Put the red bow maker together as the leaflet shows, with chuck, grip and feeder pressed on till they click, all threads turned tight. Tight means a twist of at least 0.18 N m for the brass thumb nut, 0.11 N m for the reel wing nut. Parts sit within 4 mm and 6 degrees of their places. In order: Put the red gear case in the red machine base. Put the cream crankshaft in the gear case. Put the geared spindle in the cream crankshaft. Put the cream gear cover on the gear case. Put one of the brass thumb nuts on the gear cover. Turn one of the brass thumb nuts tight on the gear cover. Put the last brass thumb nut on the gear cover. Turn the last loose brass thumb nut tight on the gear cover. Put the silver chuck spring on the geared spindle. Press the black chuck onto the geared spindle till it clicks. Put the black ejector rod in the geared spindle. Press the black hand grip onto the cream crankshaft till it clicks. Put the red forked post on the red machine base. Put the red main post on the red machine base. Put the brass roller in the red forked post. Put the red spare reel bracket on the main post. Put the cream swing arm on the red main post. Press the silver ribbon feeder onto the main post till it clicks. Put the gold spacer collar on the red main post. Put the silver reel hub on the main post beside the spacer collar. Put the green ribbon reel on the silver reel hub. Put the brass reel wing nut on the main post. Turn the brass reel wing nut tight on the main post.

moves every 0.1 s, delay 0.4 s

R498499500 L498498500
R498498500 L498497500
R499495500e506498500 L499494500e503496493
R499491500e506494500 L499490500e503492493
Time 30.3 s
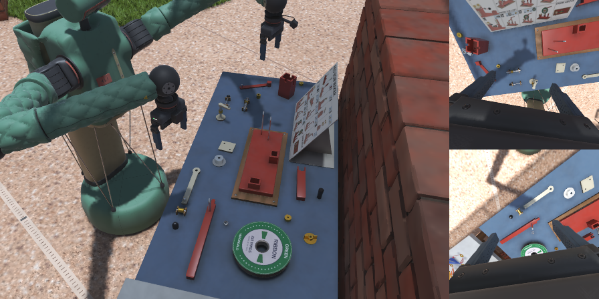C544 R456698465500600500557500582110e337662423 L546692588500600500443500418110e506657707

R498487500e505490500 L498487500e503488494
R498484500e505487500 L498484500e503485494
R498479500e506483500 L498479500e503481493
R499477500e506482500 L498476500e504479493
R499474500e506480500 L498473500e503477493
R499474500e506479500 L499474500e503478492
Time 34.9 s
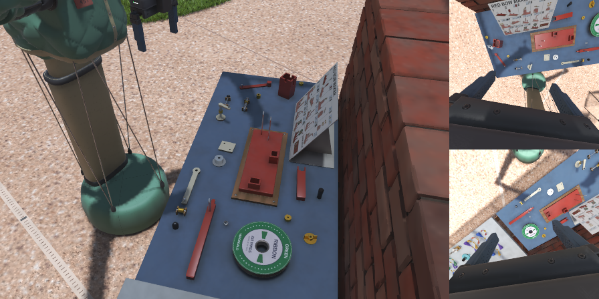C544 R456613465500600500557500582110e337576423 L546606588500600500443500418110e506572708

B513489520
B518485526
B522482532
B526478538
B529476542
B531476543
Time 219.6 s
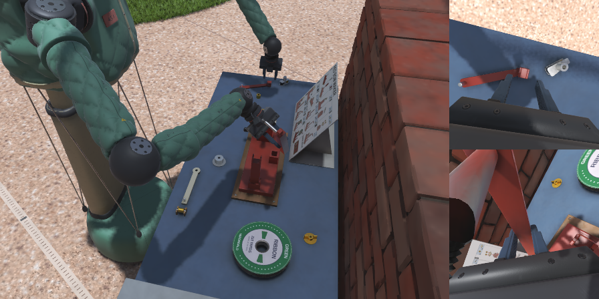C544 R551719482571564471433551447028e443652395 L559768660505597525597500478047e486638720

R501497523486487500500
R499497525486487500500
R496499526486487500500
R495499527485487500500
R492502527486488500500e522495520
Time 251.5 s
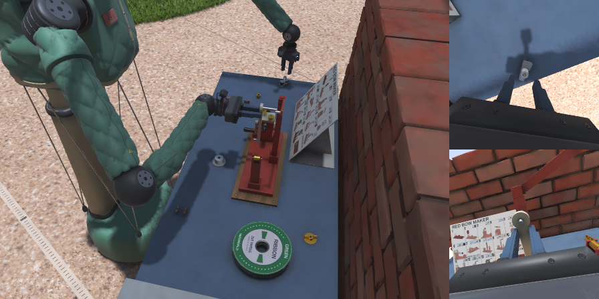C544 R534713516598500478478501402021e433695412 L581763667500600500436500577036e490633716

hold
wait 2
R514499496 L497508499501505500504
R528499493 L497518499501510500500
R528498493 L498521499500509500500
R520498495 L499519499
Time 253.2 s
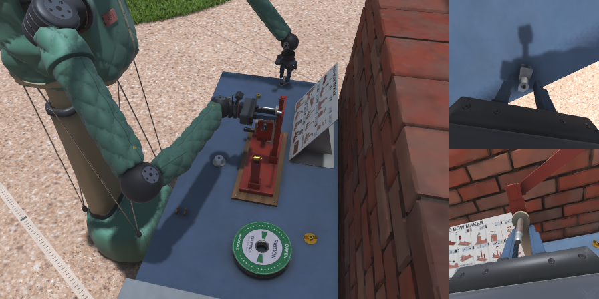C544 R548713513598501478478501402021e438692413 L580775667500600500444500583040e493639712

hold
hold
R496499500 L499496500
R487499502e501499500 L498486500
R476499505499499500500 L497476498501498501500
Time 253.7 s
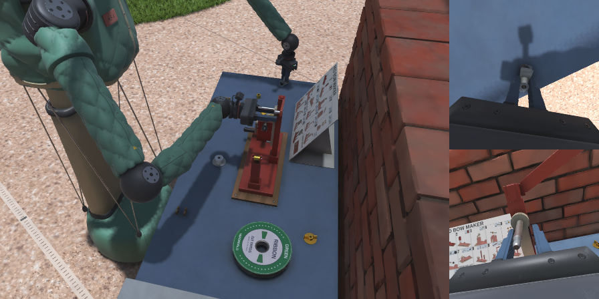C544 R548713513598500478478501402034e438693414 L580775666500600500444500583017e493639712

R464499510499494496500 L492469493501493506500
R456501514498490492500 L485468487501488511500
R451504518498487490500e482503490 L478467479500486513500
R450506522498485489500e485503492 L473469473500486514500
R448509526497484488500e486505495 L470469467500485514500e510491491
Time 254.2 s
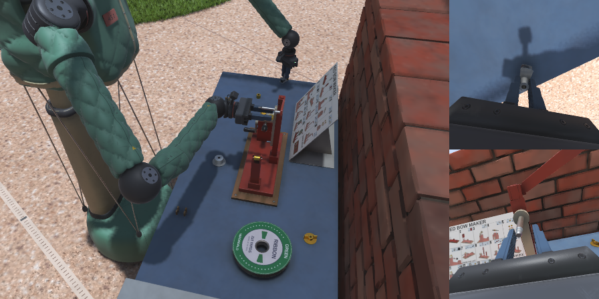C544 R541713515598499480480501402034e436692413 L580769666498600501442498582017e492636714

R448511528497485489500e488508498 L467470463501485514500
R450511528497486489500e491508501 L465470462501485514500
R450511530497485489500e494508503 L463471460500486514500
R451510531498485489500e498508506 L464472460500486513500
R451511533498485488500e501509508 L463472459501486513500
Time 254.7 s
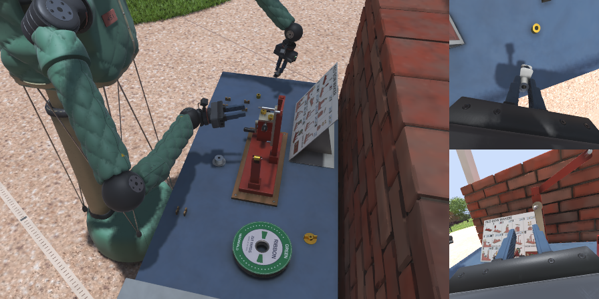C544 R516717526598480505505498400034e426695407 L568753653476597498425483564017e492630714

R454509536497484488500e507508511 L463473458501486513500
R460506538497484488500e512506513 L463474458500486513500
R473500538497484488500e521502515 L463475458500486513500
R486494535497485489500e527497515 L464475458500486513500
R500490527498490492500e526495513 L464475457500486513500
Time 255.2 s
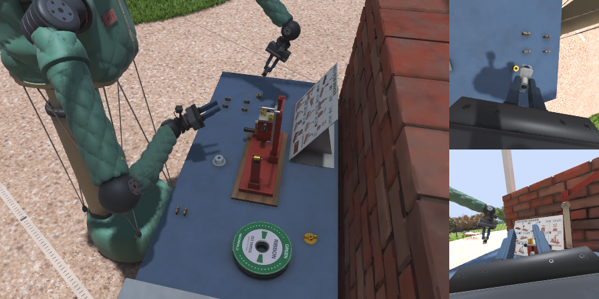C544 R488723545585461534532489406034e423700410 L547738630454588489417462541017e494625713

R508489516499495496500 L464475457500486513500
R506492506 L464475457500486512500
L463475456500486513500e507502492
L463475456500486513500e507502492
L465476457500485513500e506503493
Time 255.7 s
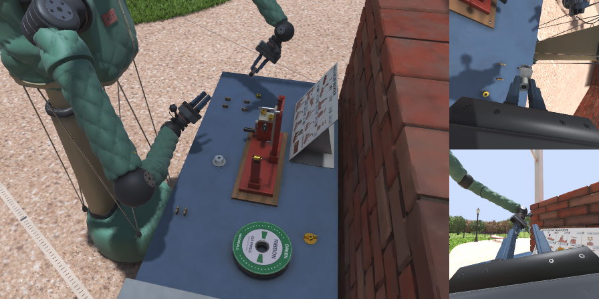C544 R482722560570450552548479415034e431701416 L531726610440577477420444522017e495624712

L467477459500485513500e505505494
L469478461500485514500e505506494
L474481467500486513500e504507495
L478483472500487511500e502508497
L487489483500492507500e502507497
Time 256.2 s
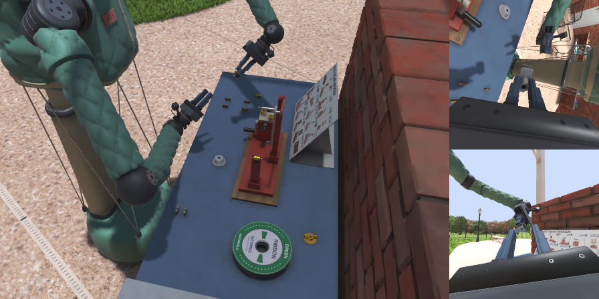C544 R483721561569450552549479415034e433700417 L512714588432562461432427502017e496624711

R499498500 Le503504496
hold
hold
hold
hold
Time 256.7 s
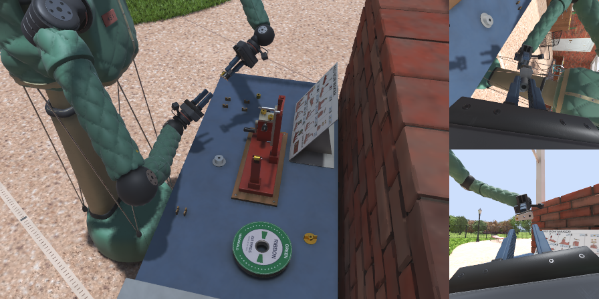C544 R483720561569450552549479415034e433700417 L502706575431550448447416490017e496626710

L498499499
hold
L498499499
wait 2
R506493505500500500540
R514488511501500500540
R519484514501500500540
R519484515500500501532
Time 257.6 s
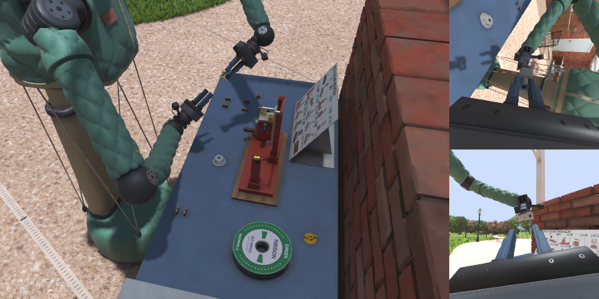C544 R483720561569450552549479415034e433700417 L502707575431550448447416490017e496626710

R519484514e518496511
R518484514e519496512
R518485513e517497512
R517486512e515498512
R513488510e513498511
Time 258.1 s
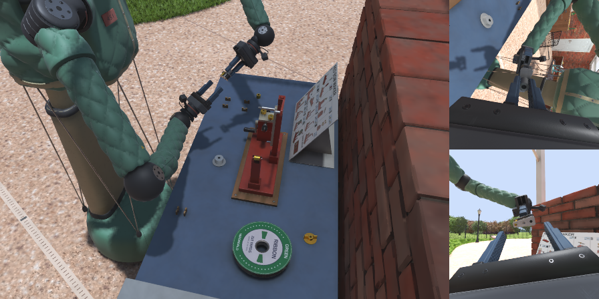C544 R492714568570451552549479415078e440700422 L502707575431550448447416490017e496627710

R509491507e509498508
R504494503e505499506
Re503499503
R498499499501500500500
hold
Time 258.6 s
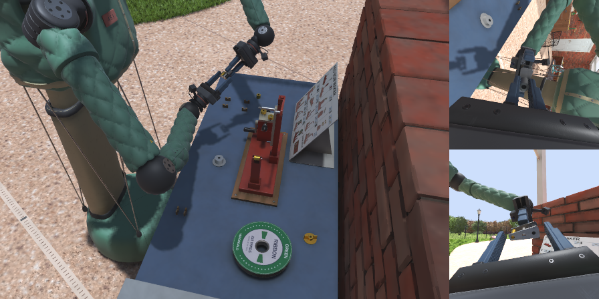C544 R501708574570451552549479415078e446698426 L502707575431550448447416490017e496627710

hold
R499498500500500500460
R499498500500500500460
R499499499500500500460
R498499499500500500460
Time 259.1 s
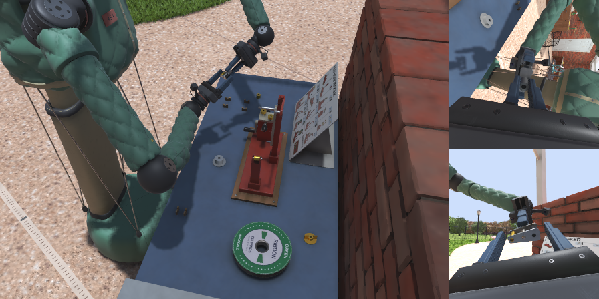C544 R501707575570450552549480415078e446699427 L502707575431550448447416490017e496627710

R498499499500500500490
R499499499500500500490
R499499499500500500490
hold
hold
hold
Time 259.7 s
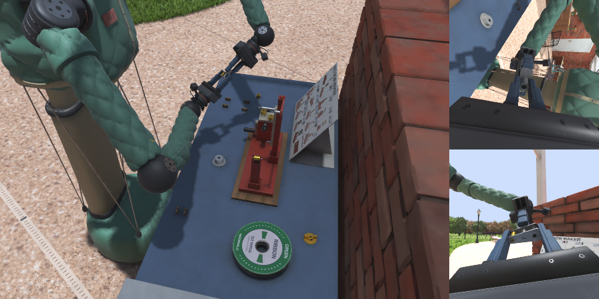C544 R501707575570450552549480415055e446699427 L502707575431550448447416490017e496627710

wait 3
L499498499500500500517
hold
hold
L498499500
R495501496500501500500 L502496503
R488506491500502501500 L510490508
R484514482501505504500e484508492 L519490516503498497500e497491504
R486521472502510507500e476512491 L525495524508496492500e494483507
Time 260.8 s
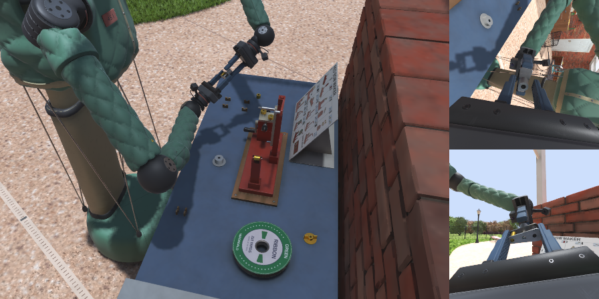C544 R501707575570451552549480415055e446699427 L502707575431550448447416490034e496627710

R492527465502514509500e471515490 L528505531512494489500e493482509
R499529461503515510500e472513491 L528516535514494488500e493487508
R506531459503515511500 L528526538514494488500e493492507
R512531457503515511500 L528532540514493488500e494495506
R517531456502515511500 L525537540514493488500e496497504
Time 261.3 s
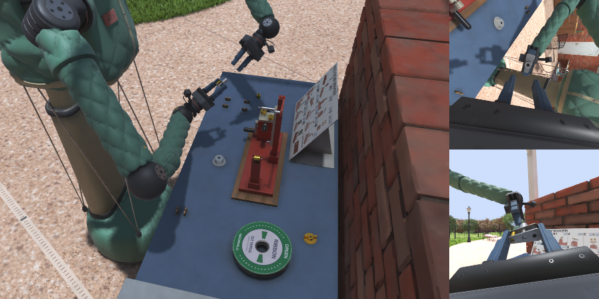C544 R496716564581457541539486409055e435704422 L513705585439561450440423479034e492620715

R520530457502514510500 L523538537514494489500e500500500
R522528458502515510500 L521539536513494489500e500507501
R525528458503515511500e495504501 L520541536513494488500e498515502
R527524461503515511500e495504502 L518541535513494488500e500515500
R530522464503515511500e497505504 L518543534514494489500e501519499
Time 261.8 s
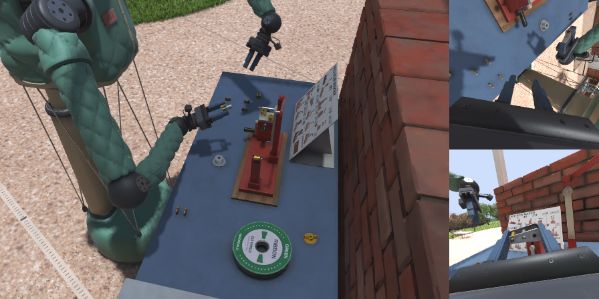C544 R502731544594471518517494402055e425707418 L526721604457581460431442457034e488617719

R532519468502515511500e503505508 L517545532514494489500e504519495
R533513474502514510500e510505511 L515546530514494488500e507517492
R529508482502511508500e512504511 L514546526514494487500e507522491
R522502490 L511545521514493487500e510524488
R513498495 L506538514511494490500
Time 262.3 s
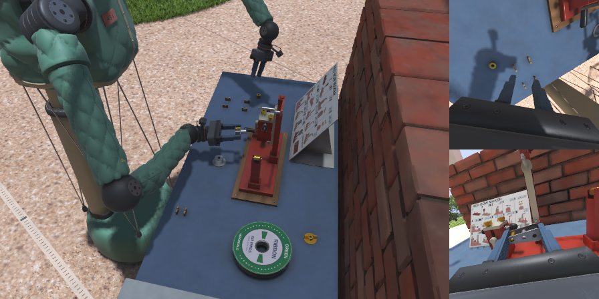C544 R519747522599492488488500401055e421709418 L538746625480596480428472437034e485625722

R505498498500500500500 L501528506507497494500
L499515500503499497500
L499505499
R499498500
hold
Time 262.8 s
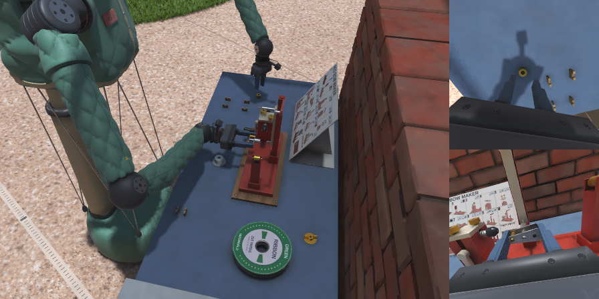C544 R529749517598499478478501402055e424710420 L543767635498600498432498427034e488632719

hold
R507498499
R514498498500501501500
R513498497
R509498497
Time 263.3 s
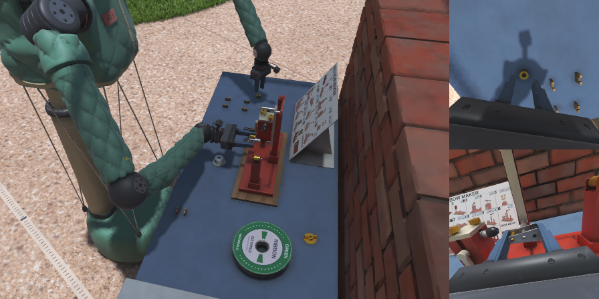C544 R529749517598499478478500402055e424710420 L543770635500600500432500427034e489635717

R506498497
R505498498
R504499498
R505499498
hold
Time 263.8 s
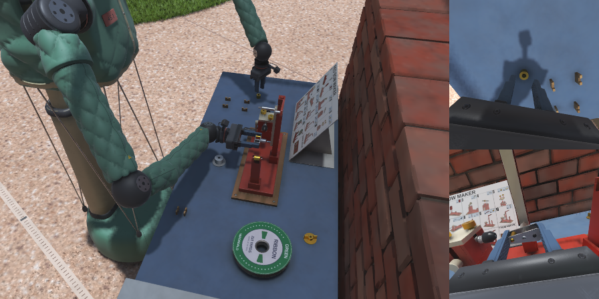C544 R536749516597500478478500403055e427709422 L543770635500600500432500427034e489635717

hold
hold
R502498498 L499508500501500500510
R507498497 L498518500
R510499497 L498522499
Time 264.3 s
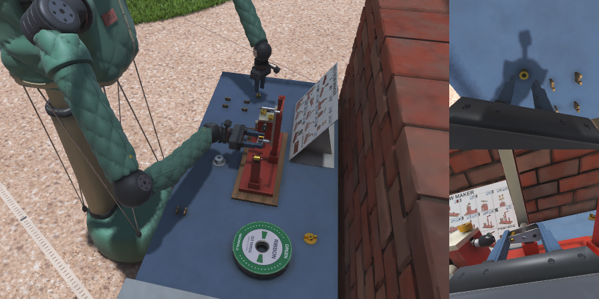C544 R538749515597500478478500403055e428709422 L543770635500600500432500427034e489635717

R511499497 L499518499e510511487
R512498496 L499515500e509507489
R515499495 L500511500
R516499495 L500506499
R515499496
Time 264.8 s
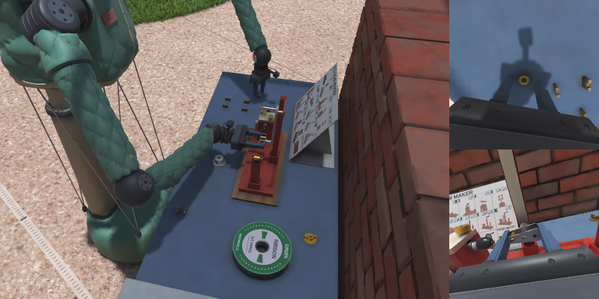C544 R540749515597500477477500403055e428709422 L543777635500600501432500427044e490638715

R510499497e508496503
R505499498e506497501
R502499498
R499499499
R499499499
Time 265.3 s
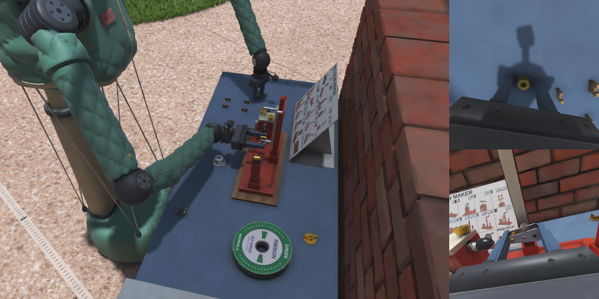C544 R540749515597501477477500403055e429709423 L543781635500600500432500427044e493640712

hold
hold
hold
hold
hold
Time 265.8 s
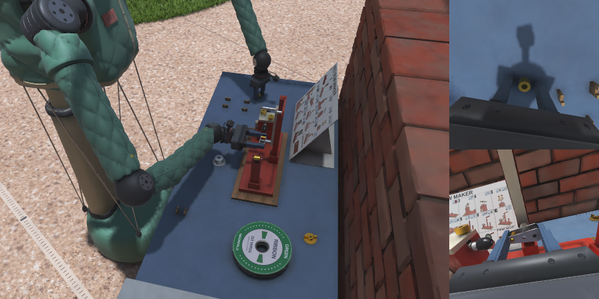C544 R540749515597500477477500403055e429709422 L543782635500600500432500427044e492640712

R499499499500500500511 L499498499500500500460
L499498499500500500460
L499498500500500500460
hold
L499499499500500500477
hold
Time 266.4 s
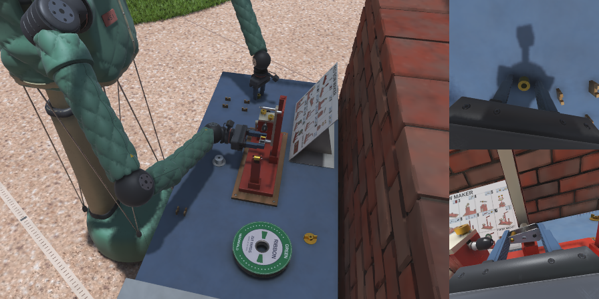C544 R540749515597500478478500403064e429709422 L543782635500600500432500427044e492640712

R493498501 L499492499
R483499503 L500481500499500499500
R469502503501500503500 L502471496497499494500
R456507501503500509500e482502490 L504466489494496488500
R453510493504500514500e480496482 L503465480492495484500
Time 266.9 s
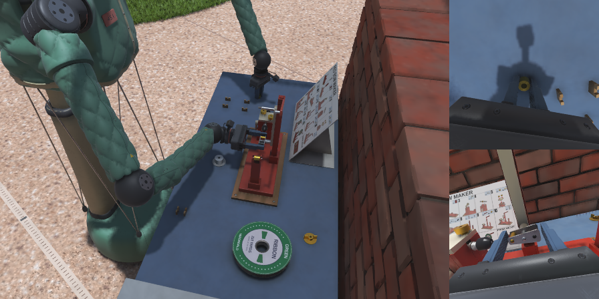C544 R540749515597500478478500403066e429709422 L543781635500600500432500427020e492640712

R459509481504500517500e478488475 L502465471491495483500
R466508470504500519500e477481469 L500465462491495483500
R475506463504500519500e480474467 L498466458491495483500
R482504459504500519500 L496467455491495483500
R487501456504500519500 L495466453491496483500
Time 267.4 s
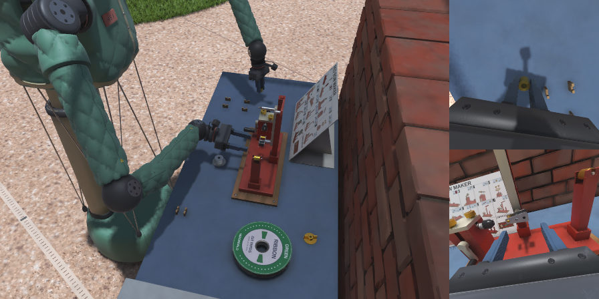C544 R521752514596516478477501403066e420709417 L545766629518598492437505423020e485636720

R490499455505500519500 L494467451491496483500e506518491
R494497453505500519500 L493467450490495482500e511520485
R498496451504500519500 L493468449491495483500
R501495450504500519500 L493468449491495483500
R505494448505500520500 L493468448491495483500e519528472
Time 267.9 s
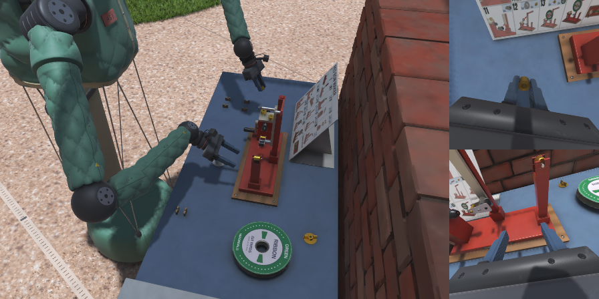C544 R510755493585549480478500403066e408695399 L544749606547586480446510416020e482639722

R508493448505500520500 L491470449491496483500e521528467
R510492448504500520500 L491470449492496483500e523529462
R512493451504500519500 L490472450492495484500e522531459
R515492450504500519500 L489472449491495484500e523532453
R518492452505500519500 L487473449492496484500e522531450
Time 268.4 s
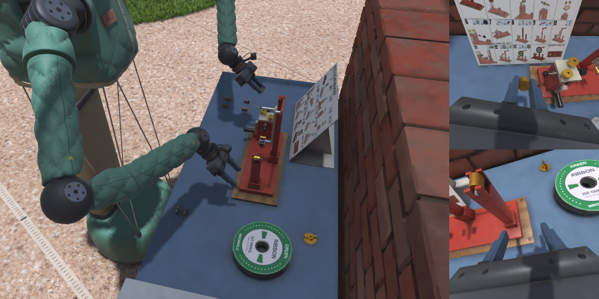C544 R512752464560579486478500403066e401668381 L540731576575560472458510410020e491654710

R521492453504500519500 L485475450492496484500e520532447
R524492455504500519500 L483475449492496484500e518532442
R525496462504500519500 L481479451492496486500e515531441
R527498468504500519500 L479481452493496486500e512530440
R524503477503500516500 L475483453493496486500e509529438
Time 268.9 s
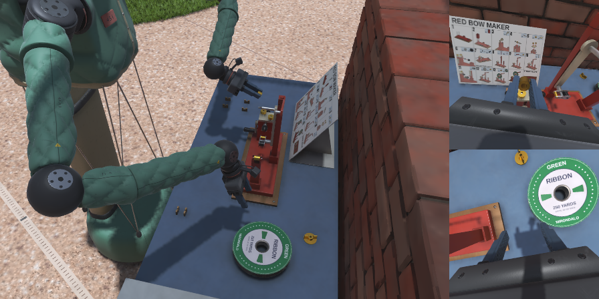C544 R521749438530595493478500402066e404654377 L534717549590533472468507405020e502670686

R512510491502500510500 L474487457493496487500e505526441
R503510499 L480490466494497490500e503518453
R499504501 L495494480
L506497493499500498500
hold
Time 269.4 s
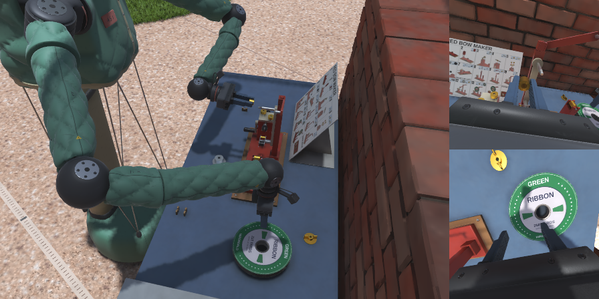C544 R533750423502600500478500402066e417653382 L525709526597508476476502403020e507683661

hold
hold
hold
hold
hold
